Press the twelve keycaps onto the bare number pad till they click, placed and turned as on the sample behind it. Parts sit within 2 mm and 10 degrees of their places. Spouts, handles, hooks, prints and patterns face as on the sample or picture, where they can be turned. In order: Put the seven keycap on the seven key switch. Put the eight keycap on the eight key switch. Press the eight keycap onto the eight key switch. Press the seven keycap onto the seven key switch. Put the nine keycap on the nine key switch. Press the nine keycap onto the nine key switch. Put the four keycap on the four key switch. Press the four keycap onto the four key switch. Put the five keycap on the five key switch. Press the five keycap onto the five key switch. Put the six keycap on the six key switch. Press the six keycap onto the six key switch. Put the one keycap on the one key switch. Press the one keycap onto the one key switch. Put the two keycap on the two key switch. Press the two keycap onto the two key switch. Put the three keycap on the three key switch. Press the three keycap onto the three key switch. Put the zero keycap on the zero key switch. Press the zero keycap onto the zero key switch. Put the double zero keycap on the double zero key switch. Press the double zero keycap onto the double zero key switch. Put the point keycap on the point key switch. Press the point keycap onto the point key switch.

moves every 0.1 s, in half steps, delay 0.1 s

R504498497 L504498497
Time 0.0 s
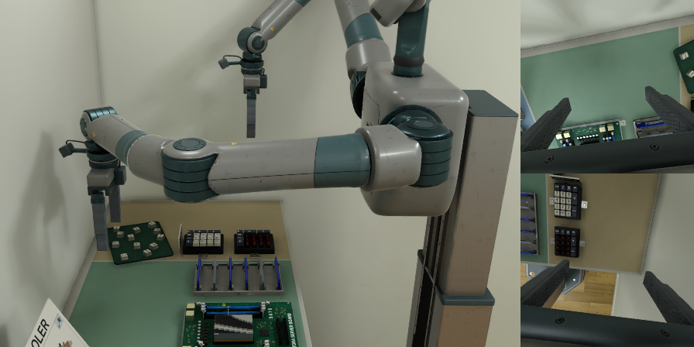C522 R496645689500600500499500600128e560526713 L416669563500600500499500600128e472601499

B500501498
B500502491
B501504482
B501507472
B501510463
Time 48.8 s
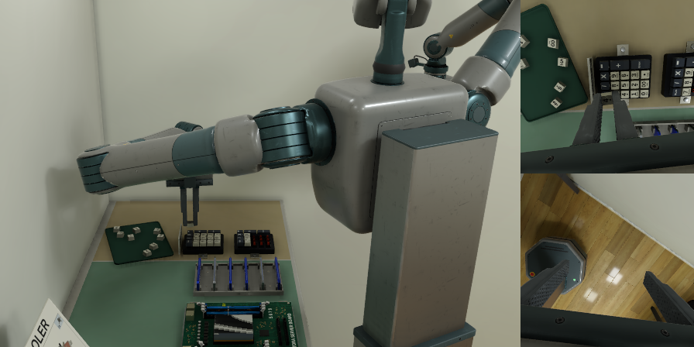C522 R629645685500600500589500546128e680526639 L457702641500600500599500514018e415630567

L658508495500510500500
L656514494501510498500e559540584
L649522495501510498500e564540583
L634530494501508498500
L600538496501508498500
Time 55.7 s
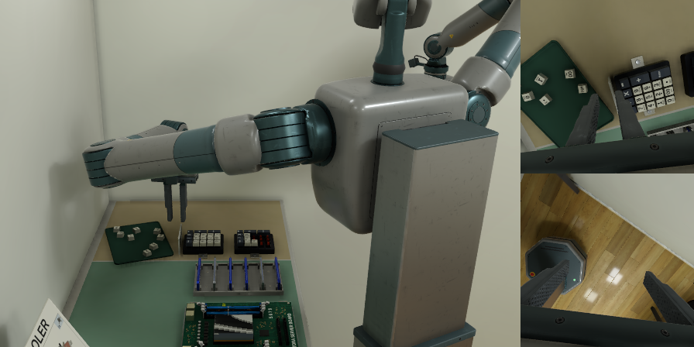C522 R630645685500600500589500545128e680526639 L440704653501600500599499489028e416628572

L437564511501510503500
L466562506501508503500
L486544502
hold
hold
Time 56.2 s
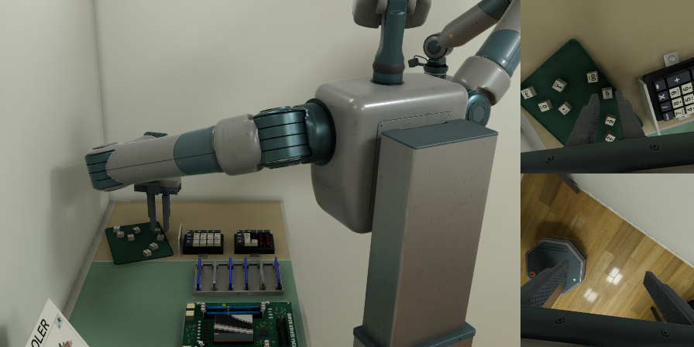C522 R629645685500600500589500545128e680526639 L429714655500600500599500484028e417630572

hold
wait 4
L503500499
hold
hold
hold
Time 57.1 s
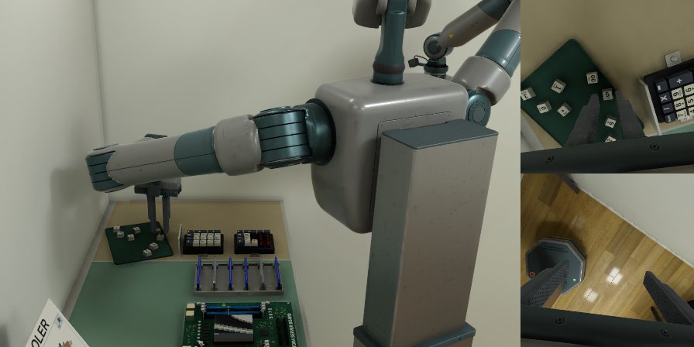C522 R629645685500600500589500546128e680526639 L429715655500600500599500484028e417631572

L501512498
L502526496
L502532496
L501528498
hold
L501508498
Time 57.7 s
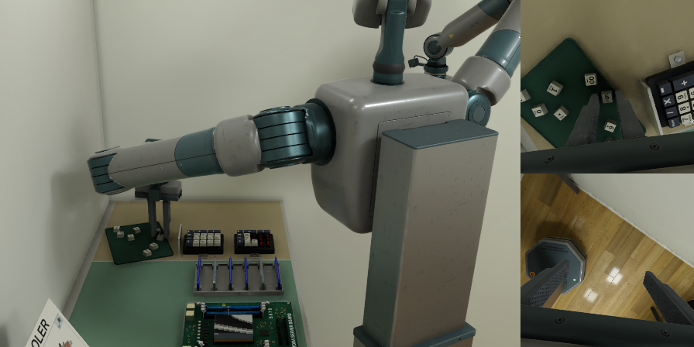C522 R629645685500600500589500546128e680526639 L429719655500600500599500484028e418633573

hold
hold
L501498498500500500487
hold
hold
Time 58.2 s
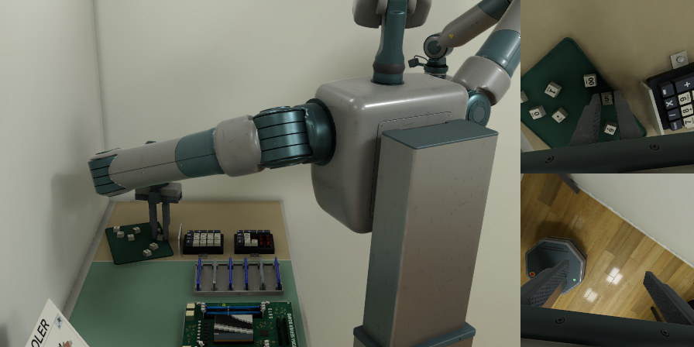C522 R630645685500600500589500546128e680526639 L429721655500600500599500484017e419634573

hold
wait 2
L501486498
L501468498500496500500
L506438496500482500500
L518416495500462500500
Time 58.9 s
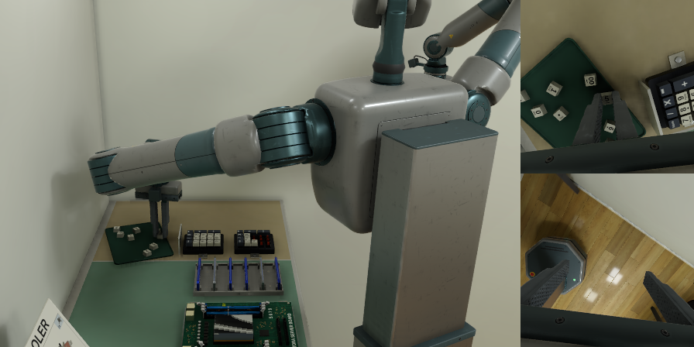C522 R629645685500600500589500546128e680526639 L430719655500600500599500484018e418633573

L549404491500438500500e489470499
L582408487500418500500e493474505
L618432482500408500500
L640460477500402500500
L654482477499400497500
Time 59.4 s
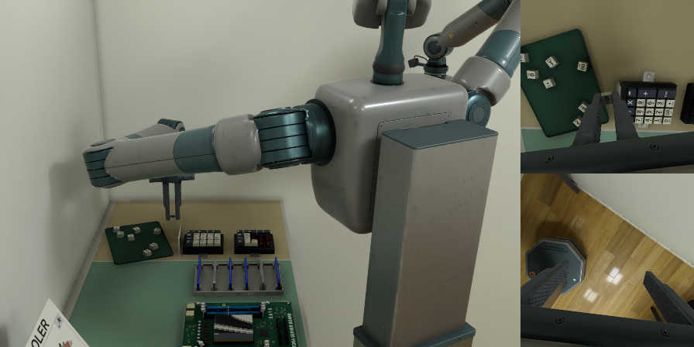C522 R629645685500600500589500546128e680526639 L439704654500600500598500522018e416628572

L656492476499398497500
L659498475499398497500
L659502475500398500500
L660506473500400500500
L656512476500400500500e563562558
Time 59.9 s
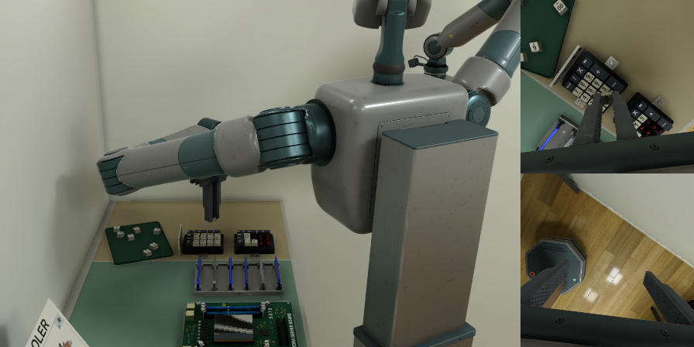C522 R630645685500600500589500546128e680526639 L469702650500600500564500577018e422636579

L647522476501404498500e568566553
L632532480501412498500e569566545
L600540482501430498500
L567544486499450497500
L536534491499470497500
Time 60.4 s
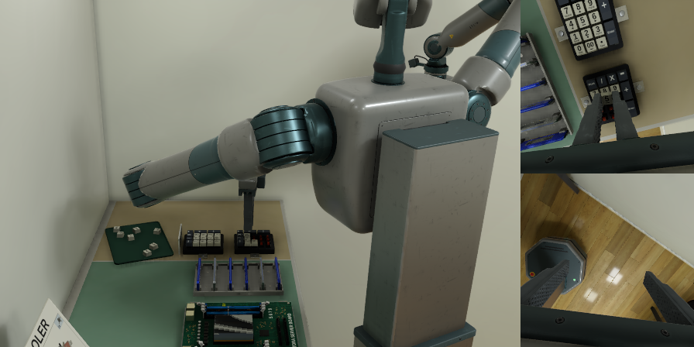C522 R630645685500600500589500546128e680526639 L497707646500600500506500600018e434648588

L515520496500484500500
hold
hold
hold
L499498497
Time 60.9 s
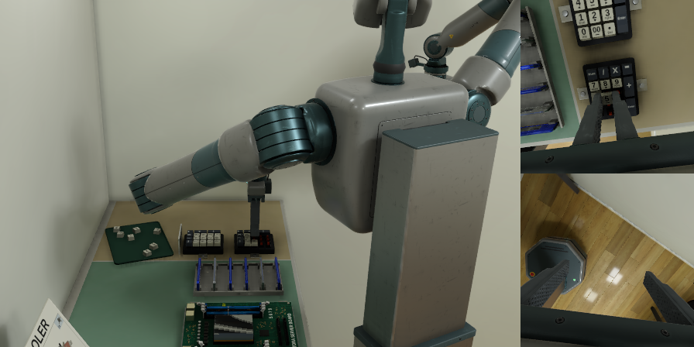C522 R630645685500600500589500546128e680526639 L500711646500600500496500600018e438652589

L499500497
L499508497
L501516498
L501520498
L501516498
hold
